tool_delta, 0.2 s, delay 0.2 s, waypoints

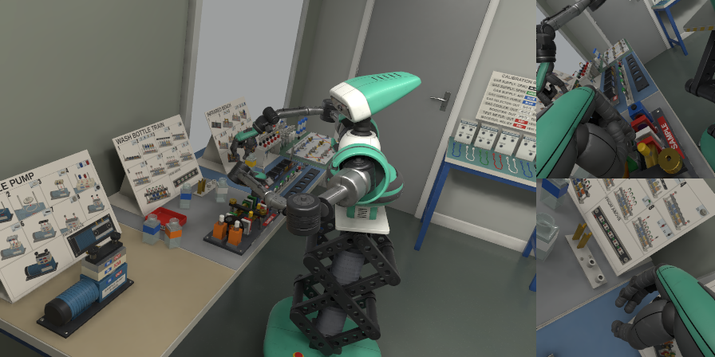R 4 747 1805, 0 100 1, -99 0 -14, 16, tips 15 31 125, 24 62 125, 6 62 125, -10 40 66, -21 39 59. L 96 754 1466, 21 94 27, -36 33 -87, 0, tips 21 -44 80, 18 -48 124, 6 -44 74, -10 -40 66, -22 -38 60. Base. Camera 882, 7 42 91, 99 -17 0

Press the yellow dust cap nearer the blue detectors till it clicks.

R501500500500500500499t500500500i500499500m500500500r500500500l500500500 L497511527500500500500t500500500i499499500m500500501r501501500l500500500 B501501500
